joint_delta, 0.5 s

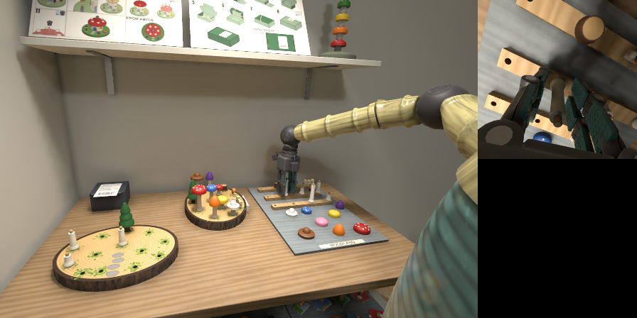R joints 112 39 47 73 -63 -69 23, 902 -378 56, 0 0 -100, 0 -100 0, 36. Torso joints 598. Base. Camera 99 239 480, 86 -42 -29, -42 -90 4

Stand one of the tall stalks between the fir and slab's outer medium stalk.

R500501499500498503500464
